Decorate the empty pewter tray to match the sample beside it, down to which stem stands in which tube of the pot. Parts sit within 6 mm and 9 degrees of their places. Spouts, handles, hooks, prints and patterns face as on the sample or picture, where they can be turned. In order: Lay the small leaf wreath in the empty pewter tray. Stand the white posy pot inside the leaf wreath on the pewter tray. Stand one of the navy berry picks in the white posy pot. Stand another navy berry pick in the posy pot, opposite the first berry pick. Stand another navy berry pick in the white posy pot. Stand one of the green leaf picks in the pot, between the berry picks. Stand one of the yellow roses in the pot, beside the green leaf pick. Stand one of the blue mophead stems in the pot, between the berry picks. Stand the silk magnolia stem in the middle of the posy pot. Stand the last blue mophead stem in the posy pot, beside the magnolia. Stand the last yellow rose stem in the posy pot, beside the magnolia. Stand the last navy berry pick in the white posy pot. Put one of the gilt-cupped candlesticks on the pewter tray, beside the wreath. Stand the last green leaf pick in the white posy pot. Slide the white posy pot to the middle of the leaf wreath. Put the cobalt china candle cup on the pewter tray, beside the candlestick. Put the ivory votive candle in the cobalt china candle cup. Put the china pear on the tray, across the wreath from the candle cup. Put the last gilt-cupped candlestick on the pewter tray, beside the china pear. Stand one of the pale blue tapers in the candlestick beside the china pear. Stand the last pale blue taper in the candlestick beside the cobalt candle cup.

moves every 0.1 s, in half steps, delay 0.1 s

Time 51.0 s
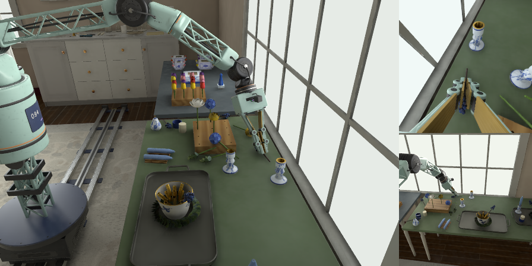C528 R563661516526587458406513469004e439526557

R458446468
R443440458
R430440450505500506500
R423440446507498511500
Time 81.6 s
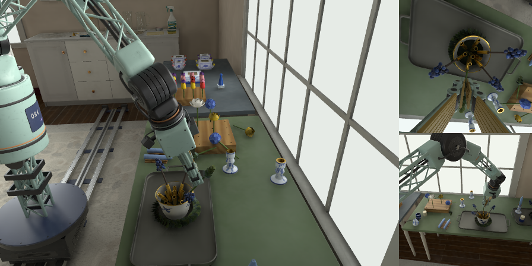C528 R496637434526594522476484596004e397490474

R492510501
R492508501
R494510501
R494510501
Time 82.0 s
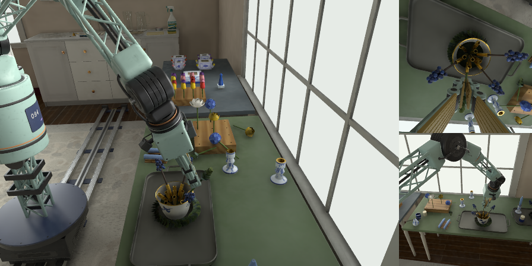C528 R494639434526594522476484596004e397490474

R494510501
R492508501
R492508501
R494508501
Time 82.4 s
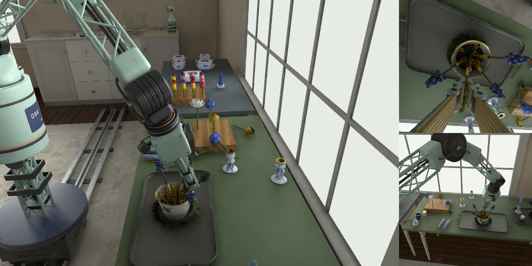C528 R492641434526594522476484596004e397490473

R494508501502500502511
hold
hold
hold
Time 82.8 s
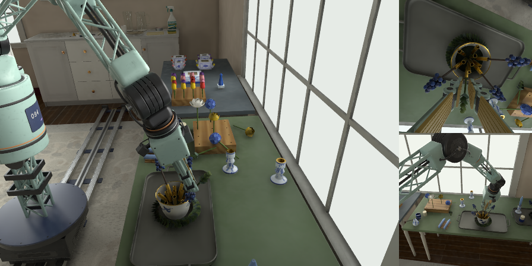C528 R492642434525594523477483596017e397491473

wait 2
R498490498
R493476495
R489458491
R487450489
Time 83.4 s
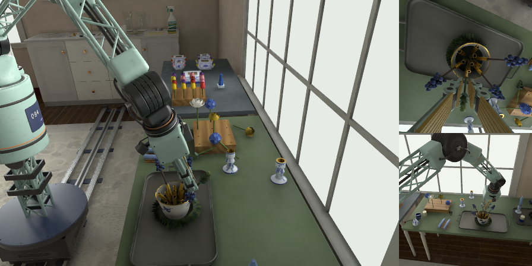C528 R491639433525594523477483596017e395488473

R487446491
R492448499500498500500
R502456522498496500500
R513462547498492500500
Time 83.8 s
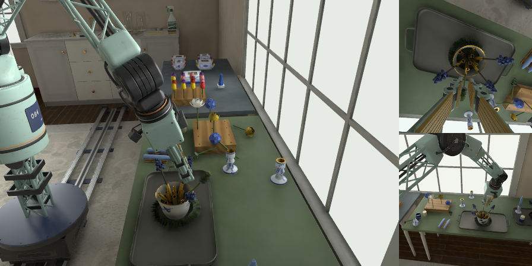C528 R489628432526594522476484596017e392480475

R524466574496484500500
R534470589492476499500
R539482594490470497500
R539494594489466495500
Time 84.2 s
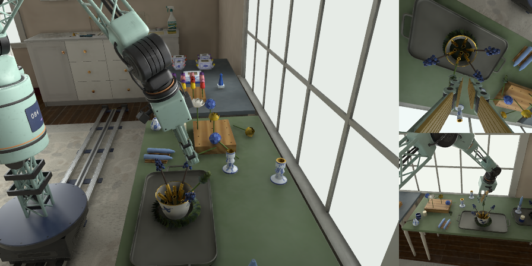C528 R494621448524595521463489592017e395473487

R538504590489462495500
R538510590490462497500
R540516588490462497500
R540518590489462495497
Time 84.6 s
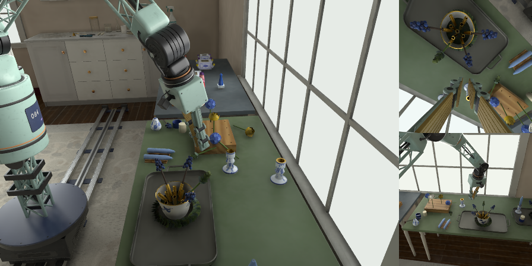C528 R502622467522596519440497580017e402472499

R540520588489462495500
R540520588489462495500
R540522586490462497500
R540522586490462497500
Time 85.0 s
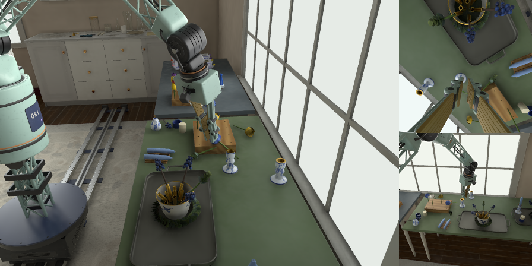C528 R511627486519597517420505560014e409474511

R542524586492462497500
R540526586492462497500
R538526586491462495500
R540524586491462495500
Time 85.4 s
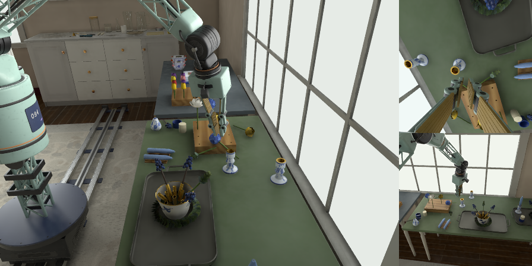C528 R519632503516598515407510535014e416480522

R538524586492462497500
R540526588492462497500
R538526588492462497500
R538524586492462497500
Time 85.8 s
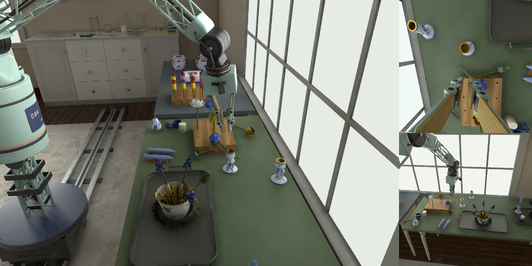C528 R527637522513598512401513506014e423486534

R538526586494462497500
R540524588494460497500
R538524588494460497500
R538528588494462497500
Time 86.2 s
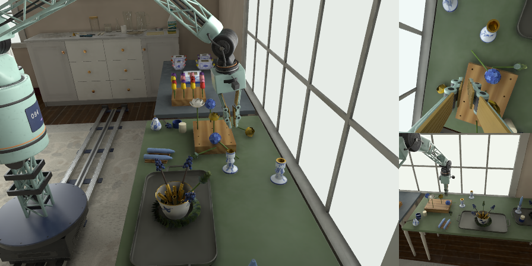C528 R535642540511599510404513477014e429495546

R534528591494464497500
R537530594494464497500
R535532593496472498500
R533532581498482498500
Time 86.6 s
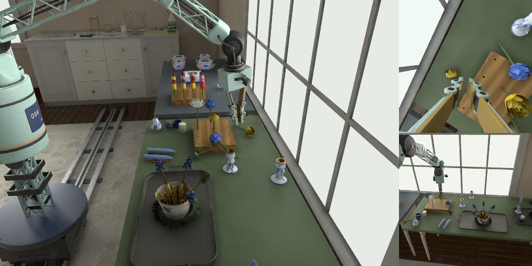C528 R543648560509599508413512452014e434506559

R525534558500490498500
R518530538
R508524519
R503512508
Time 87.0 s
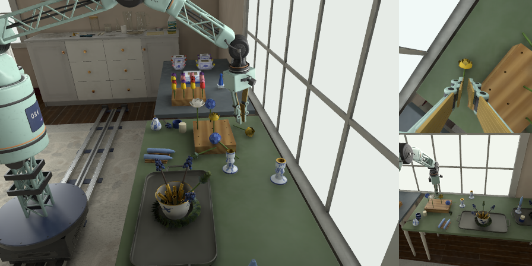C528 R548655571508599507416511446014e437515565

hold
hold
hold
R504512500
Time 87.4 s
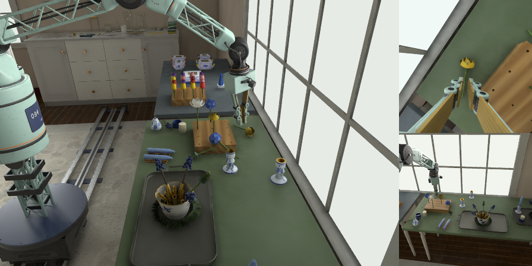C528 R548656571509599508416512446014e437514565

R506524499500500498500
R506534501
R504530504
R502528504
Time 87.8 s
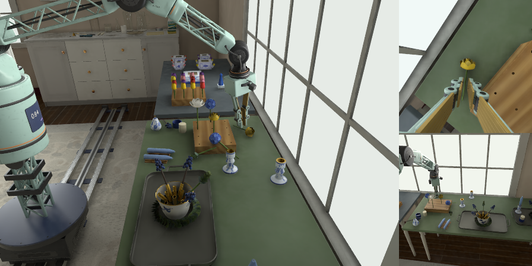C528 R549660571509599508417512446014e438519565

R502526502
R502518500
R502512500
hold
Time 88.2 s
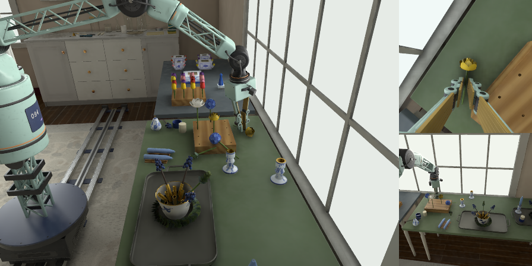C528 R549665572509599508417512446014e439523565

hold
hold
R500500500500500500486
hold
hold
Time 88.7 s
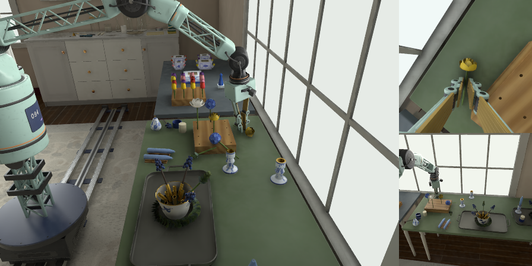C528 R549666572510599508417512446014e439523565

hold
hold
hold
hold
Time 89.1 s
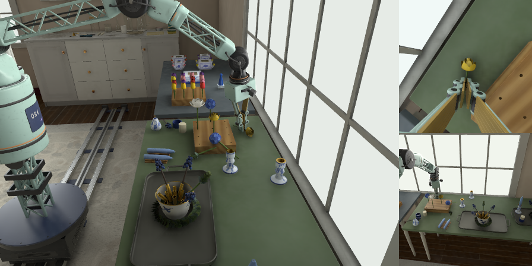C528 R549666572510599508417512446002e439523565

hold
R500486500
R500472496
R498458484500498500500
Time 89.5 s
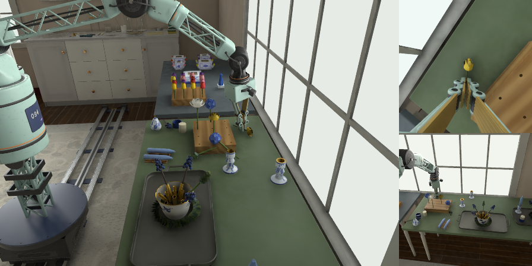C528 R549664572510599508417513446001e438520565

R496454468502496500500
R492450447504494496500
R490442427503490492500
R482444411504482485500
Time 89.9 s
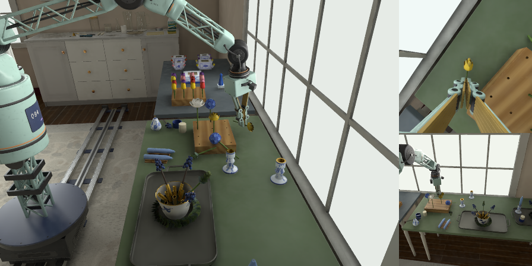C528 R548654563513599509419516444001e435509558

R477450404506476481500
R471456401503474477500
R469460401503476477500
R469468407502476480500
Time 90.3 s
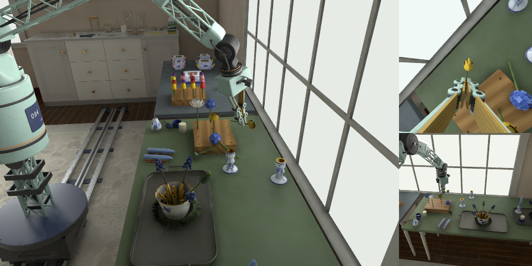C528 R543644543526595515433529432001e427491542

R472472413500478480500
R471476419498478480500
R471476421496480480500
R471478423498480482500
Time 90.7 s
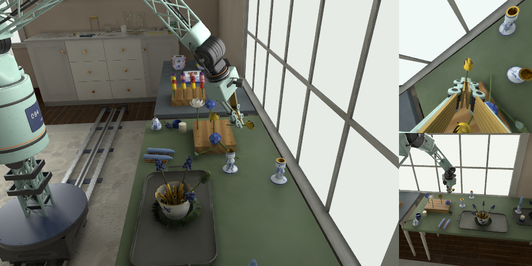C528 R537638525538590520450538422001e419482529

R471478423498482482500
R471480423496482480500
R471480423496482478500
R469480423494482479500
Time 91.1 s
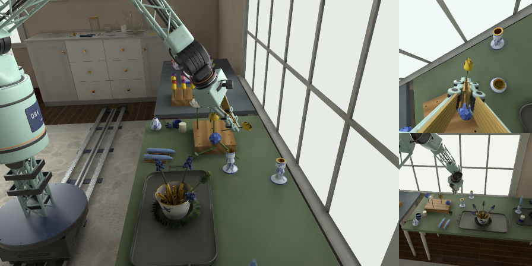C528 R531634509548585523466542416001e413477516

R469480421494482479500
R469480419493482477500
R466478411491482475500
R461478406489480473500
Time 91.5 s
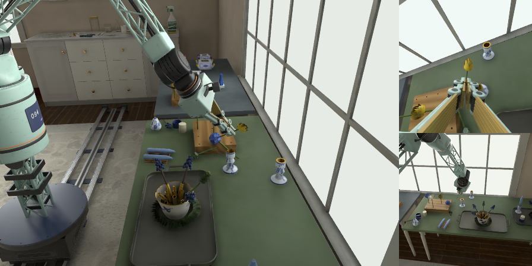C528 R524629492558577526484542410001e405474502

R459478402489480471500
R457480400486480469500
R454480398484482470500
R450482397484484470500
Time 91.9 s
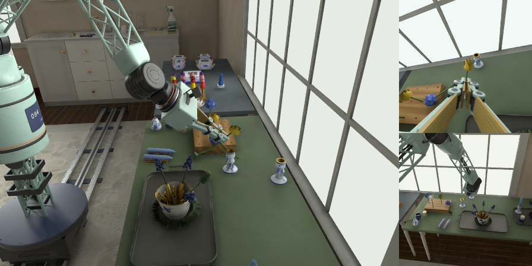C528 R516625472569567527505534406001e396475486

R446486399484484470500
R443492402482486468500
R437502406482488470500
R434510413485490474500
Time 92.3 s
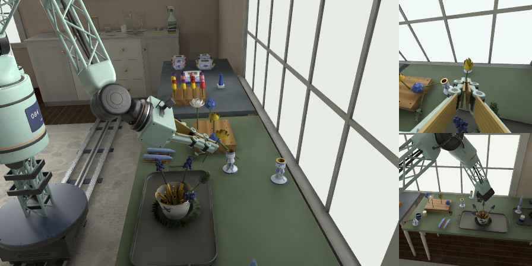C528 R504622451579554528521519404001e386480469

R433518427490492481500
R441526442493496489500
R457528461495498494500
R471526475
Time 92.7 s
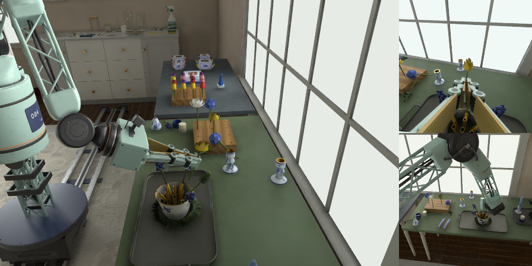C528 R491626436584546528527508404001e378486456

R485520490
R494510497
hold
hold
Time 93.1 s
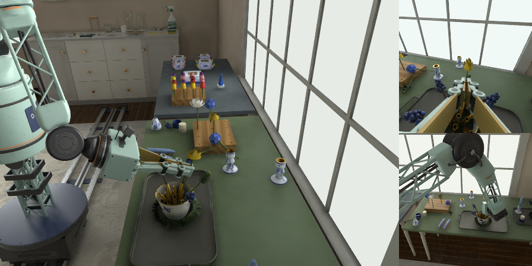C528 R488629434584546528528508404001e378488455

R500500500
hold
hold
R500504504500500498500
R501506506498498498500
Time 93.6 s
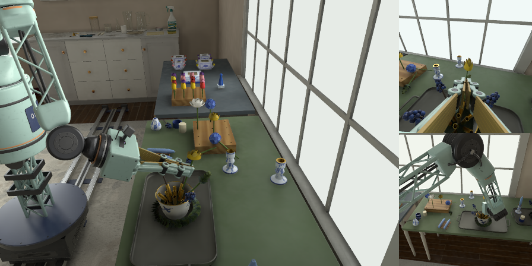C528 R488629434584546528527508404001e378488455

R500508504
R498508500
R498510498
R496510500
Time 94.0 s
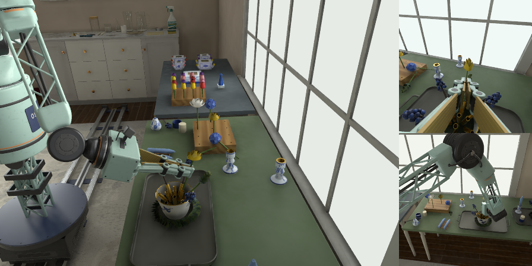C528 R488631435584546528528507404001e378490454

R496508500
R496508500
R498510500
R498512500
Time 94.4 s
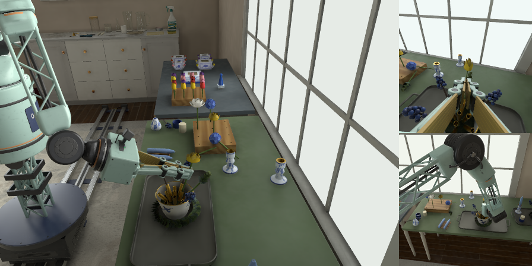C528 R488633435584546528528507404001e378491454

R496512500
R496510498
R496510498
R496512498
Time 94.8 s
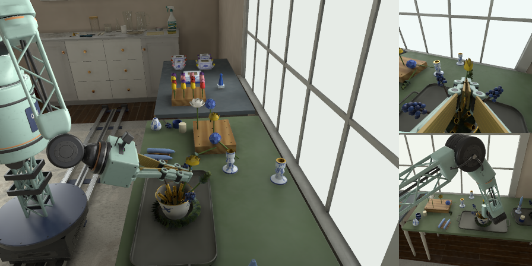C528 R487635435584546528528507404001e378493453

R496512500
R496510500
R496510500
R498512498
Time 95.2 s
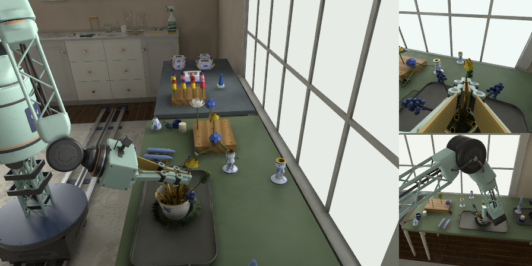C528 R486637434584546528528507404001e379494452

R498512498
R498510498
R496508498500502498511
hold
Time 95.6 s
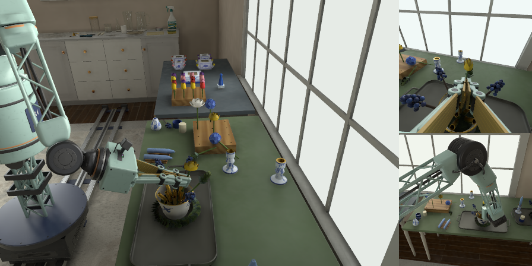C528 R485639434584545528528507404001e379496451

R500502500500500500500
hold
hold
hold
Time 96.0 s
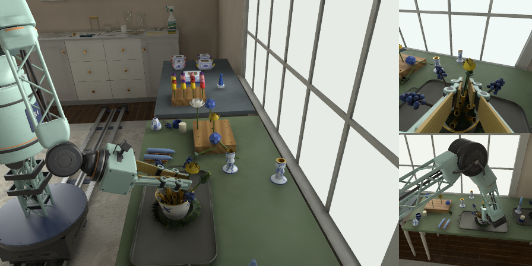C528 R485640434585545528528507404017e379497451

hold
hold
hold
R490494497
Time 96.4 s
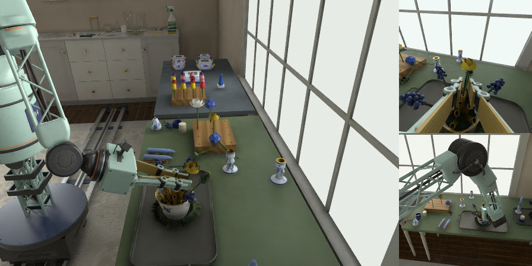C528 R485640434585545528528507404017e379497451

R479488494
R467480490
R460478488
R459468497502500502500
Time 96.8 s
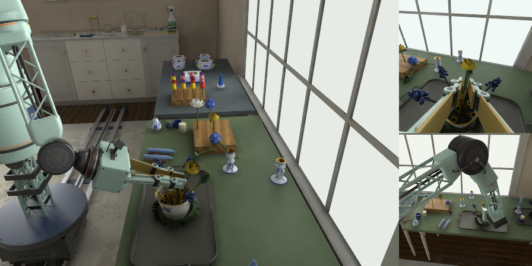C528 R479637432585545527528507404017e374492449

R465456508506500503500
R479442529509498507500
R491432545511494511500
R503424564516488518500
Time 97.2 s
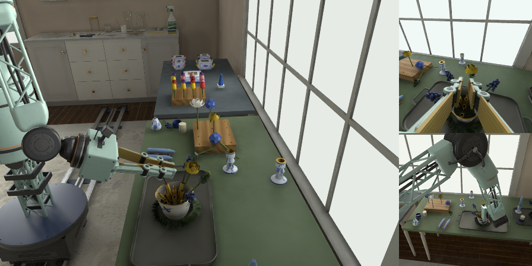C528 R474625437583547530527513405017e370480453

R512422571521486524500
R518426570519486530500
R522434566518488534500
R523438564514490539500
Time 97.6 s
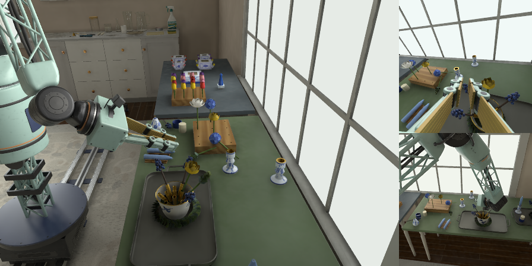C528 R477610452570557543530531410017e371466466

R523444564508492539500
R522444566503496540500
R520448568498498538500
R520450568494502539500
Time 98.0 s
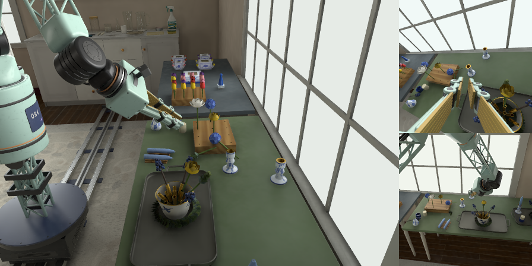C528 R481599465551573546522541412017e375454481

R520454568492504539500
R518458572488508538500
R516462575484510534503
R515464579482512532503
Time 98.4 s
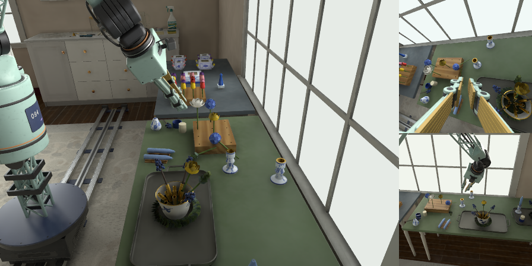C528 R484590480532587538506538408017e379445499

R515468579479514531503
R513476579475516529500
R511478581473516525500
R510484585472516521500
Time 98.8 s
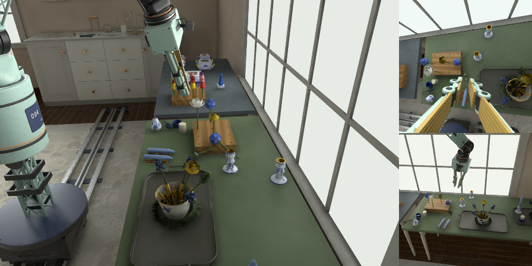C528 R487584496517597520489522403020e382438520

R508488586470518518500
R506494588467520514500
R506498590467520510500
R506506592466520506500
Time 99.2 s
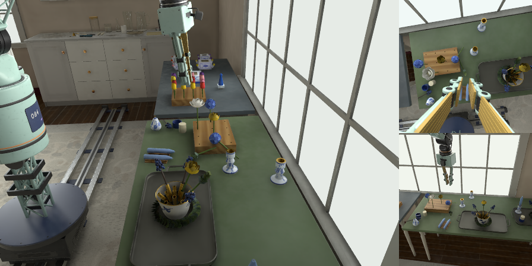C528 R488583514509600496474499403020e384434540

R505510594466520502500
R505516594466518498500
R505522594467516492500
R505530594468514487500
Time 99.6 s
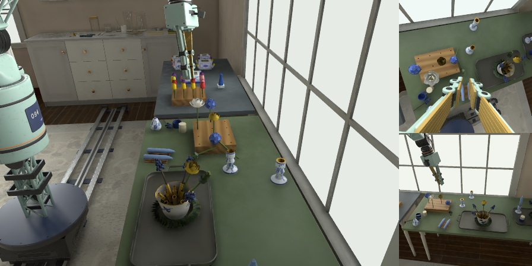C528 R489586533508596472462477411020e387434561

R504536592470514483500
R506542590473512479500
R506546586477510476500
R503552582481506474500
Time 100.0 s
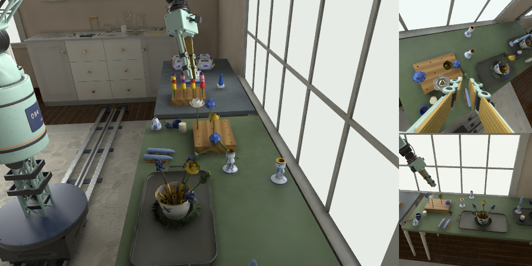C528 R490594552518586452450466420020e391439581

R505556578485504472500
R505560576490504469500
R506564574496502468500
R506568570501502470500
